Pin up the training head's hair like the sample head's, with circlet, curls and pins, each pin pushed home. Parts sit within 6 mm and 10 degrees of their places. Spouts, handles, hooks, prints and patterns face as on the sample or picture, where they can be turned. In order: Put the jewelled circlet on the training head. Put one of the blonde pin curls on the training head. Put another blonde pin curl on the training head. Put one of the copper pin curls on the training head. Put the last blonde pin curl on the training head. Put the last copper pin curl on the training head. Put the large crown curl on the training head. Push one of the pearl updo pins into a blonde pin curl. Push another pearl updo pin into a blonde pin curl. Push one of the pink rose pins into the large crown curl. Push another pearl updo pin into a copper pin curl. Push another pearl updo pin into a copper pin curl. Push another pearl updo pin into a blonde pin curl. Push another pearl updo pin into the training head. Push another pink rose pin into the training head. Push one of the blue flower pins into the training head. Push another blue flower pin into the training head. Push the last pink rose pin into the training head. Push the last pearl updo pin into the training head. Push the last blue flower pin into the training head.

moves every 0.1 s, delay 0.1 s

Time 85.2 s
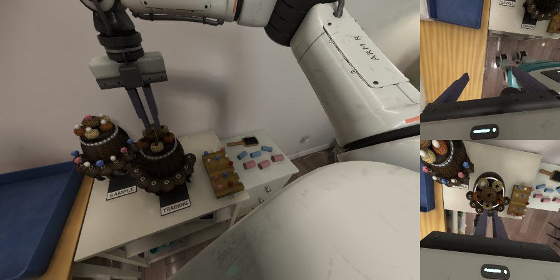C545 R460565328501600500595499531014e535503326 L416525216501600500584499554128e422483146 E466545

R499509501
hold
hold
hold
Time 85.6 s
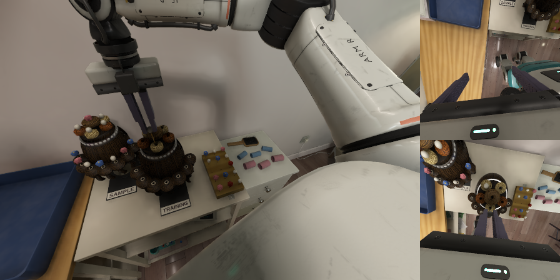C545 R458568328500600500595500531014e533505326 L416525216501600500584499554128e421483146 E466545

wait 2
R501504501
R501509502
R501514501
R500516500
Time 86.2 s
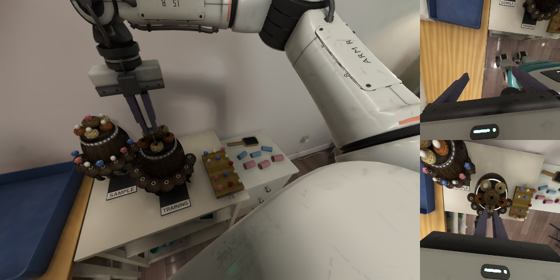C545 R459570328500600500595500531014e534505327 L416525216501600500584499554128e421483146 E466545

R500516500
R500515499
R500515499
R500514499
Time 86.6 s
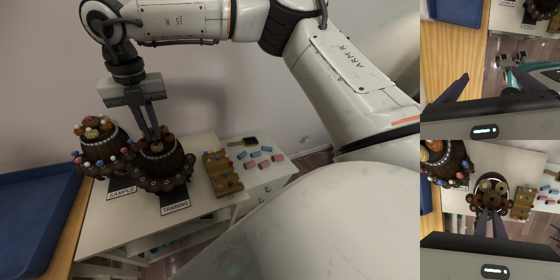C545 R459577328500600500595500531014e534508328 L416525216501600500584499554128e421483146 E466545

R500515499
R500514499
R500509500
R500506500
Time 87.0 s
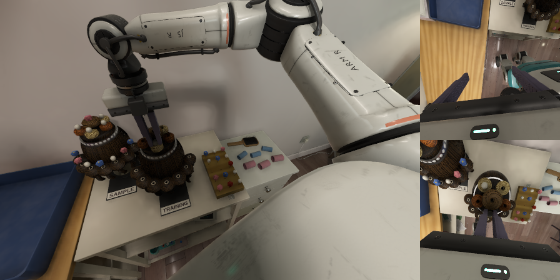C545 R459581328500600500595500531015e534510329 L416525217501600500584499554128e421483146 E466545

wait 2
R500503500
R500500500499500500516
R500499500
hold
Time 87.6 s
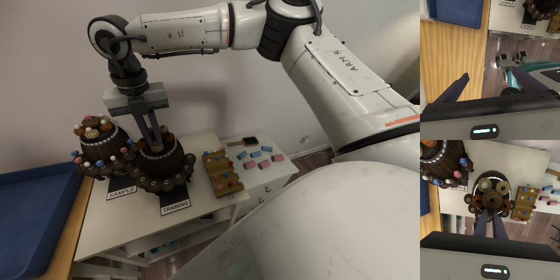C545 R459581328500600500595500531014e534510329 L416525216501600500584499554128e421483146 E466545

hold
hold
hold
R500498500
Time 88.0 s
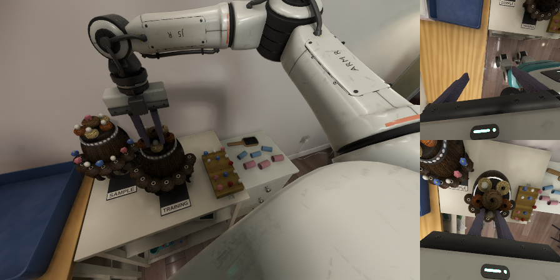C545 R459581328500600500595500531030e534510329 L416525216501600500584499554128e422483146 E466545

R500490500
R502482500
R511483502501497500500
R522490504501495500500e522493502
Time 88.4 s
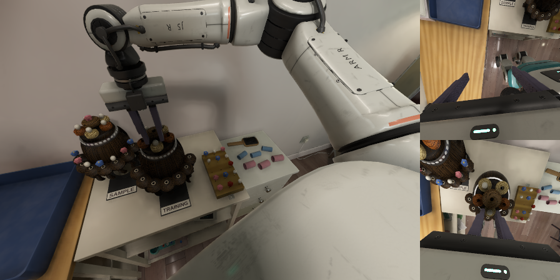C545 R459577328500600500595500531030e534509328 L416525216501600500584499554128e422483146 E466545

R530500505500493500500e530498505
R534510505499491500500e533504507
R536520504500489500500e535510507
R536528502500488499500
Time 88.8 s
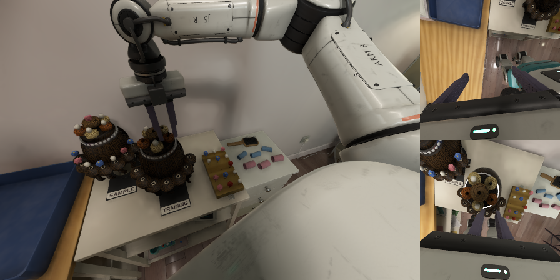C545 R471576329500600500591500541030e547508330 L416525216501600500584499554128e421483146 E466545

R535534501500487499500
R533539500500487500500
R530542500500487500500
R528543500500487499500
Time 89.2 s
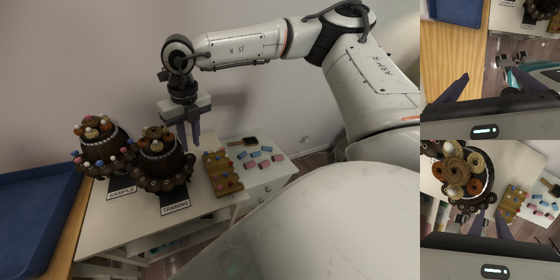C545 R487591330500600501582500558030e562516333 L416525216501600500584499554128e422483146 E466545

R527544499499488499500
R525545499500488500500e520520500
R522545499500489500500e516516499
R519542499500491500500
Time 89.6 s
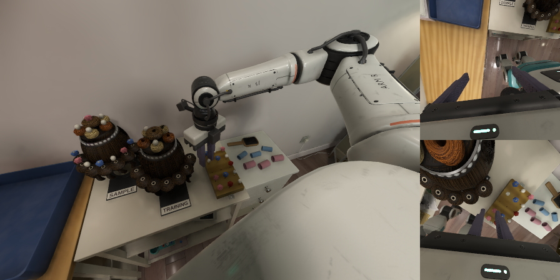C545 R499611329500600500569500573030e572526333 L416526216501600500584499554128e421483146 E466545

R516537499500493500500
R512531500500494500500
R507523500
R502514500
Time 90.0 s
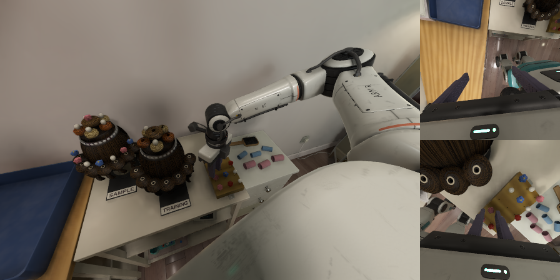C545 R506628329500600500559500581030e576532332 L416525216501600500584499554128e422483146 E466545

R500507500
hold
hold
hold
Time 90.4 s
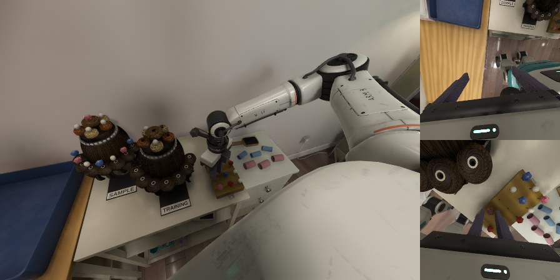C545 R507632329500600500559500581030e575534333 L416525216501600500584499554128e422483146 E466545

R500506501
R500512501
R501512500
R500509500
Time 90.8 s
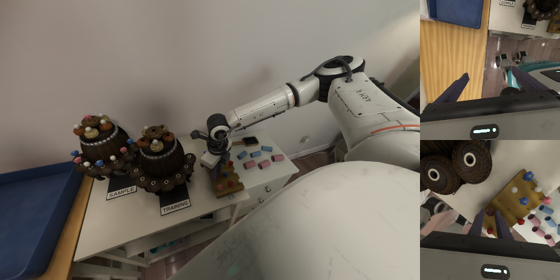C545 R507635329500600500559500581030e575535333 L416525216501600500584499554128e422483146 E466545

R500505500
hold
hold
R500500500500500500470
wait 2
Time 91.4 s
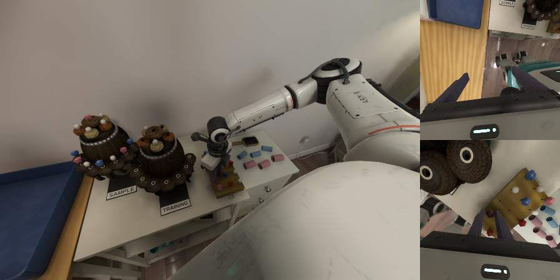C545 R507637329500600500559500581030e574536333 L416525216501600500584499554128e422483146 E466545

hold
hold
hold
R500499500
R500493500
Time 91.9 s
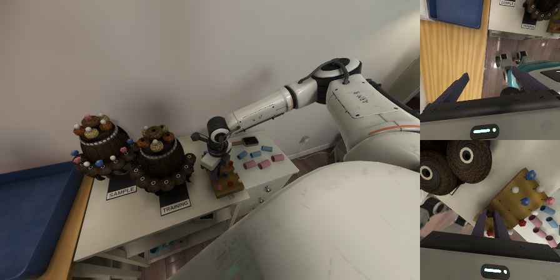C545 R507637329500600500559500581020e574536333 L416525216501600500584499554128e422483146 E466545

R500486500
R500478500e505489498
R499471500e504484498
R496464501
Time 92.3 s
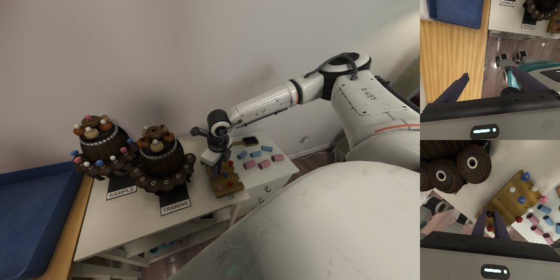C545 R507629329500600500559500581020e576534333 L416525216501600500584499554128e422483146 E466545

R492460502
R488457502
R484455502
R481454503
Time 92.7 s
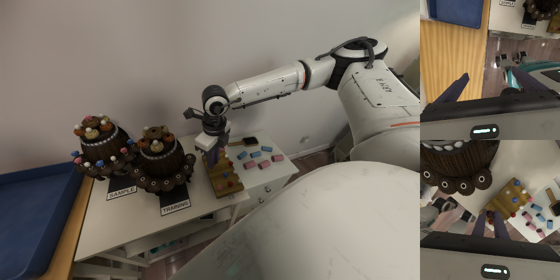C545 R503611330500600500559500581020e576527332 L416526216501600500584499554128e421483146 E466545

R479453504e482478500
R477454504e479476499
R475455504
R472457504
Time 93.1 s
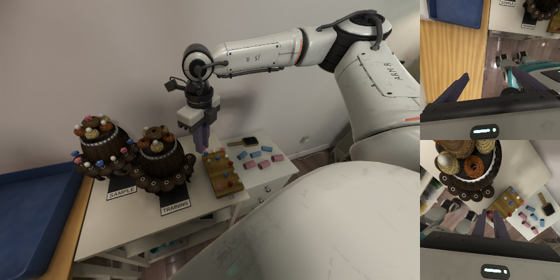C545 R493590332500600500559500581020e569517332 L416526216501600500584499554128e421483146 E466545

R470458505
R468460505
R466462505
R464466505
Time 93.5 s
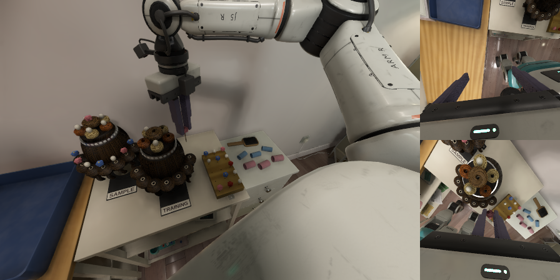C545 R479571334500600499559500581020e556509331 L416525216501600500584499554128e421483146 E466545

R464472505
R465480506
R466487506
R471496504
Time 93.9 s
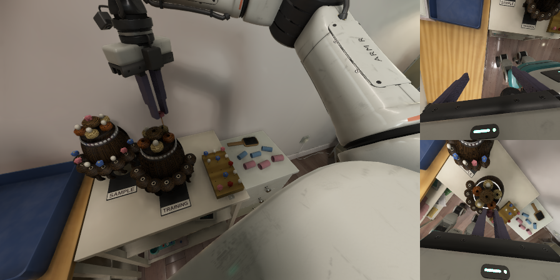C545 R463560336501600499559500581020e539504328 L416526216501600500584499554128e422483146 E466545

R476503503
R487509503
R496511502
R500507501
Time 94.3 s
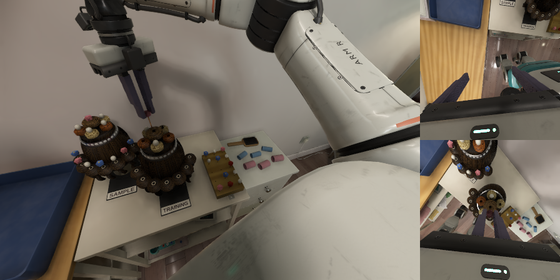C545 R455562338501600500559500581020e528505325 L416526216501600500584499554128e422483146 E466545

hold
hold
hold
R502504500
R502508500
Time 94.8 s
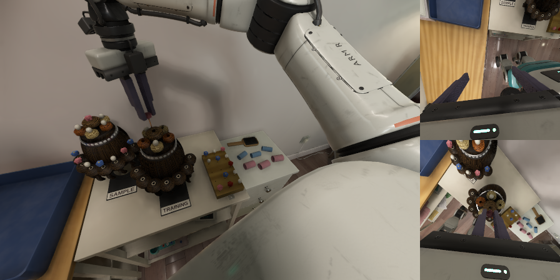C545 R455563338500600500559500581020e528506325 L416526216501600500584499554128e421483146 E466545

R501513500e503502502
R500516500
R500516499
R500515499
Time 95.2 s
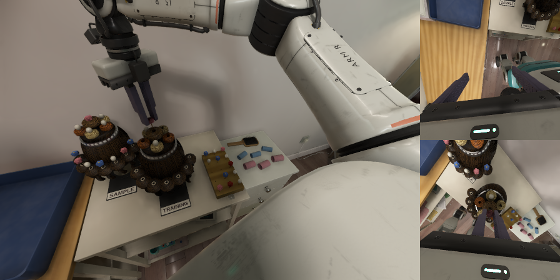C545 R456568338500600500559500581020e530508327 L416526216501600500584499554128e421483146 E466545

R501515499
R501515499
R500516499
R500514499
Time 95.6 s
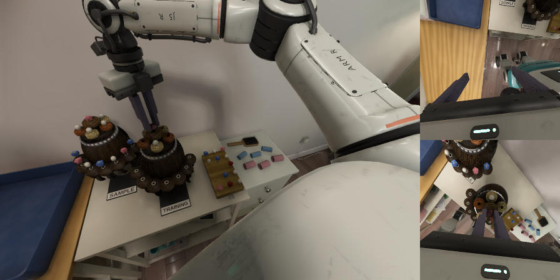C545 R456574338500600501559500581020e530510328 L416526217501600500584499554128e421483146 E466545

R501510499
hold
hold
hold
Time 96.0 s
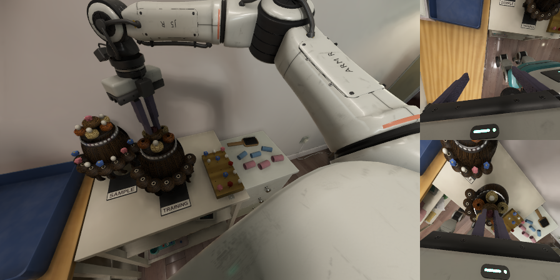C545 R455576338500600501559500581020e530511328 L416526217501600500584499554128e421483146 E466545

R501503499
R501500499499499499510
R500499499
hold
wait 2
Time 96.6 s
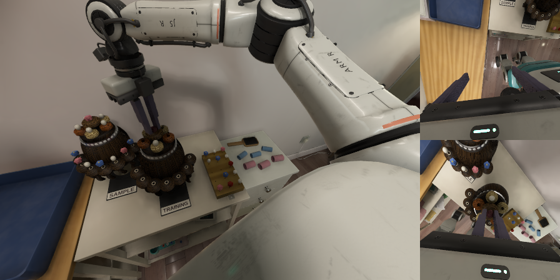C545 R456576337500600500558500581028e530511328 L416526216501600500584499554128e421483146 E466545

hold
R500498501
R500490500
R502482500
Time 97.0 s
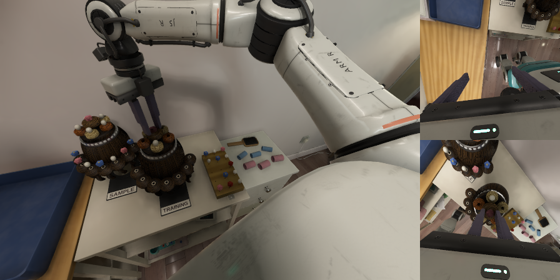C545 R456576337500600500558500581030e530511328 L416526216501600500584499554128e421483146 E466545

R509483504500498500500
R518488509500496501500
R526498512500494501500
R531507515500493500500
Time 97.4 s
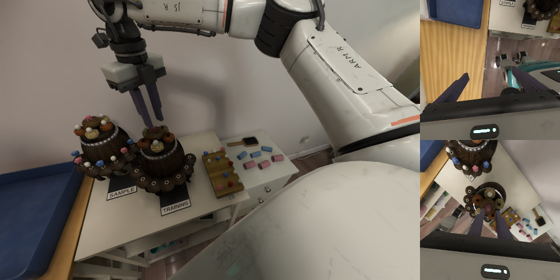C545 R460569339500600500556500583030e534508328 L416526216501600500584499554128e422483146 E466545

R533516516500491499500
R533524517500490499500
R533531519500489500500e531514507
R532535519500489500500
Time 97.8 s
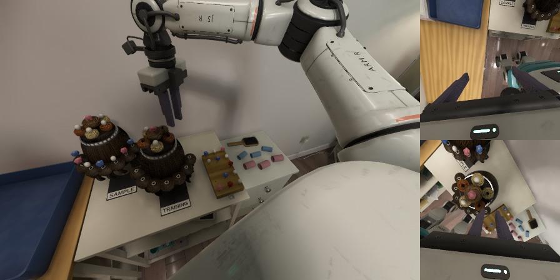C545 R474576346500600500544500590030e548512332 L416526216501600500584499554128e421483146 E466545

R531538518500489500500
R529540517500488500500
R527542517500488500500
R525542517500489500500
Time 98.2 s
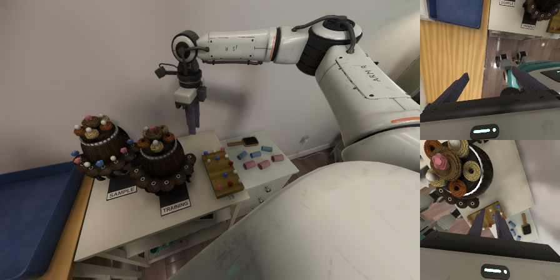C545 R488592354499600500527500596030e561521334 L416526216501600500584499554128e421483146 E466545

R524543516500490499500
R523543515501490499500
R521542514501491500500e509515500
R519541513500492500500
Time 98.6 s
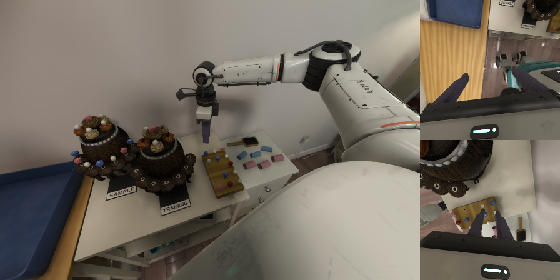C545 R499612361500600500511500599030e568530334 L416526216501600500584499554128e421483146 E466545

R515536511500494500500
R511531509501495501500
R506523505
R502514502
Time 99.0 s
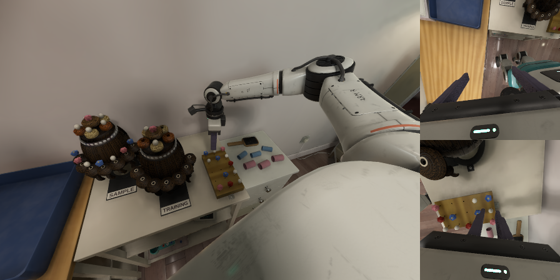C545 R506628365500600500500500600030e570536334 L416525216501600500584499554128e422483146 E466545

R500506500
hold
hold
R500506500
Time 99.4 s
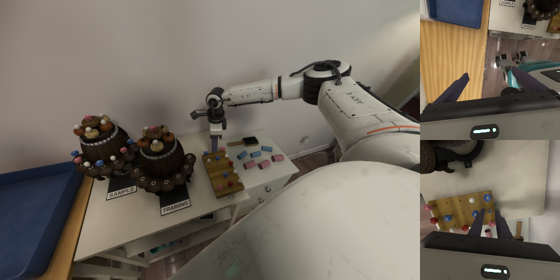C545 R507632366500600500500500600030e570538334 L416525216501600500584499554128e422483146 E466545

R500512500
R500513499
R500510500
hold
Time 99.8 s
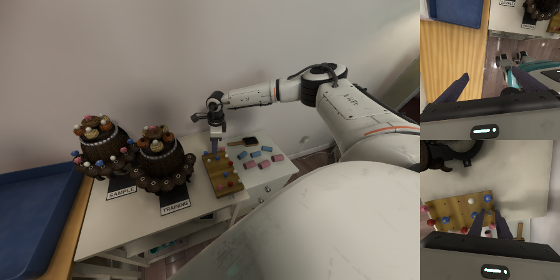C545 R507636366500600500500500600030e569539334 L416525216501600500584499554128e422483146 E466545

R499501500
R499500500500500500470
hold
hold
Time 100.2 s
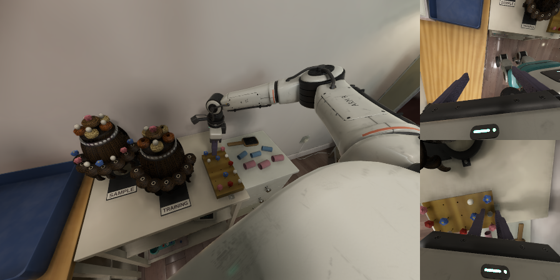C545 R507637366500600500500500600030e569540335 L416525216501600500584499554128e422483146 E466545

hold
hold
hold
R500498500
R500493500
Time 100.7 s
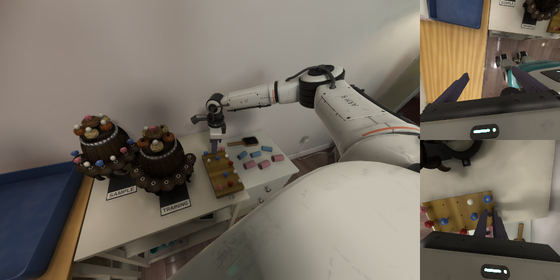C545 R507637366500600500500500600015e569540335 L416525216501600500584499554128e422483146 E466545

R500486500
R500478500
R500471499
R495464497e502482499
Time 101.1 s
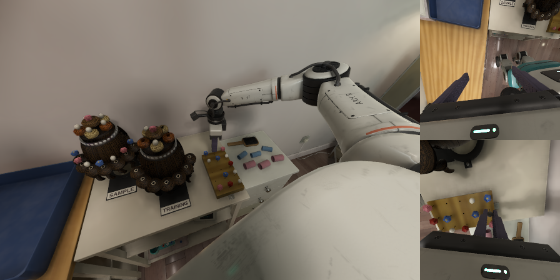C545 R507631366500600500500500600015e570538334 L416525216501600500584499554128e422483146 E466545

R490459493
R485456490
R482455487
R480454486
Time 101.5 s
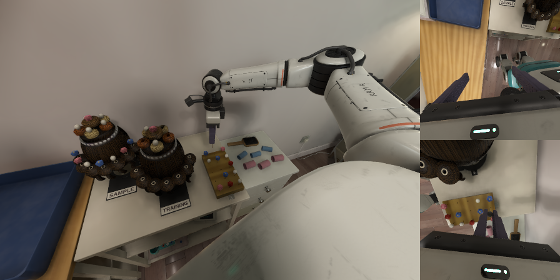C545 R503613363499600501500499600015e571530334 L416525216501600500584499554128e422483146 E466545

R479455485500500499500
R477457484
R475458483e479477498
R474459482e478478497
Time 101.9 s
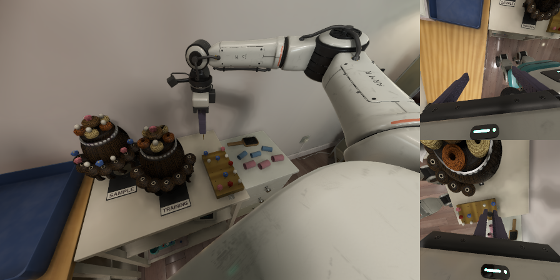C545 R493593357500600501500499600015e564522334 L416525216501600500584499554128e422483146 E466545

R473460481e476482497
R472463479e474483496
R471466479e473482494
R471472480e473484493
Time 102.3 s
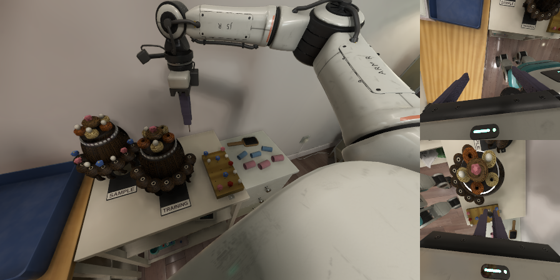C545 R481575348501600501500499600015e554513332 L416525216501600500584499554128e421483146 E466545

R473479480
R476488483499500500500
R481496486
R489504492
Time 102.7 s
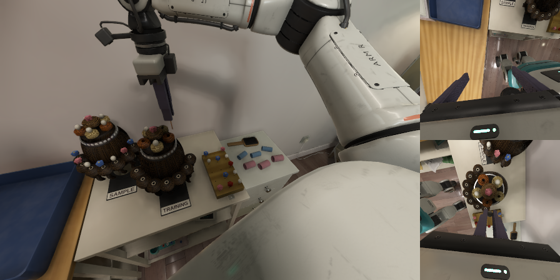C545 R469566340501600500500500600015e542507330 L416526217501600500584499554128e421483146 E466545

R496509498500500501500
R500507500
R501503500
hold
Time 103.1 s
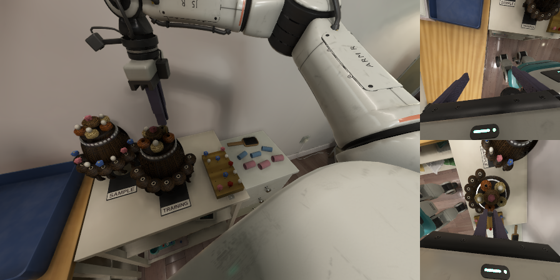C545 R466568338500600500500500600015e540508329 L416526216501600500584499554128e421483146 E466545

hold
R501504501
R501508501
R500513501
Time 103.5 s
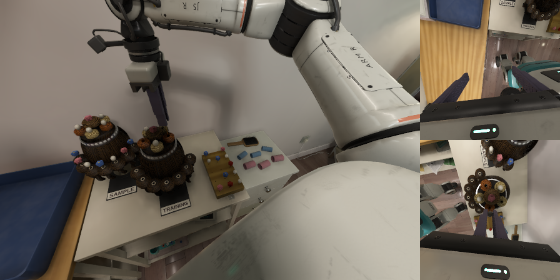C545 R466569338500600500500500600015e540509330 L416526216501600500584499554128e421483146 E466545

R500516501
R500516500
R500515499
R500515499
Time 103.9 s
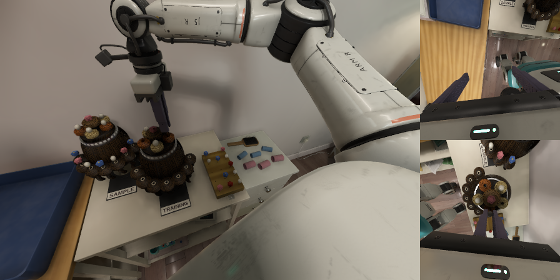C545 R466576338500600500500500600015e541512331 L416526216501600500584499554128e421483146 E466545

R500515499
R500515499
R500514499
R501510499
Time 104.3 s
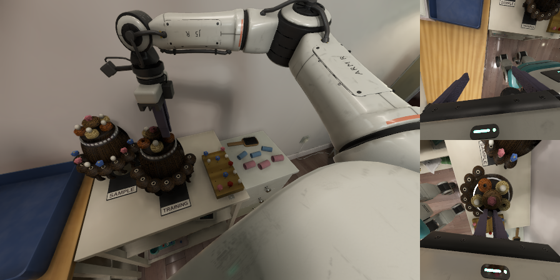C545 R466581338500600500500500600015e541514332 L416526217501600500584499554128e421483146 E466545

hold
hold
R500502500
R500500500499500499515
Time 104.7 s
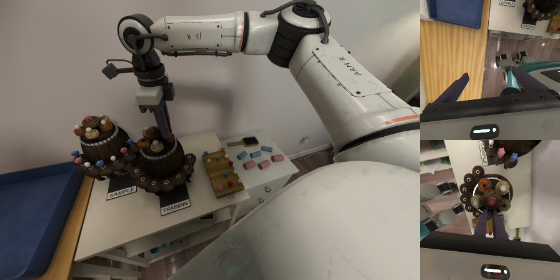C545 R466582338500600501500499600015e541514332 L416526217501600500584499554128e421483146 E466545

R500499500
R501499499500500500500
hold
R500499500
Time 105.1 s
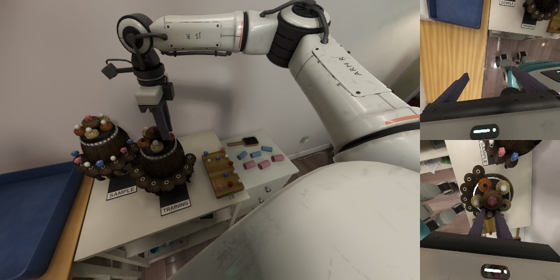C545 R466581337500600500500500600030e541514332 L416525216501600500584499554128e421483146 E466545

hold
R499498500
R500490500
R502483500500499500500
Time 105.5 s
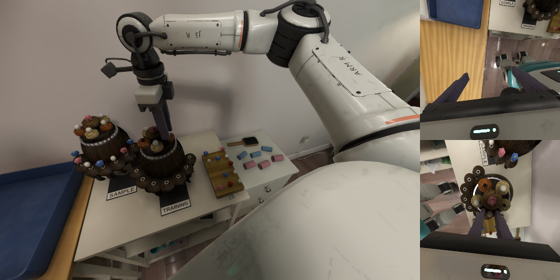C545 R466580337500600500500500600030e541514332 L416526216501600500584499554128e421483146 E466545

R510488500500497500500
R518499501500494500500
R524512504500490500500e523502503
R527522506500488500500e526510505
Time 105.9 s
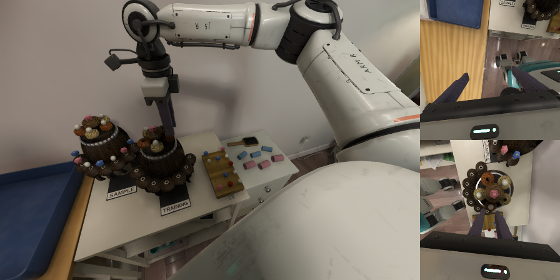C545 R471577338500600500493500600030e545513332 L416526216501600500584499554128e421483146 E466545

R528531508499487500500e527516506
R527538511499487500500
R526542512500486500500
R524544513500485500500
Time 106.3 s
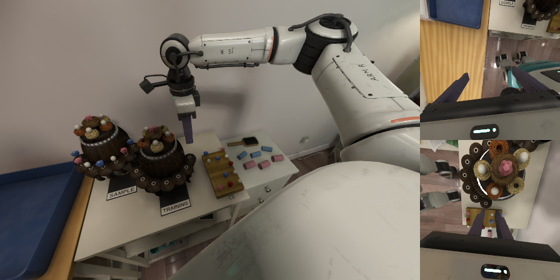C545 R484592342500600499473500596030e557519334 L416526216501600500584499554128e421483146 E466545

R522545513500485500500
R521546513501486500500
R519546512501488500500
R517544511500489500500
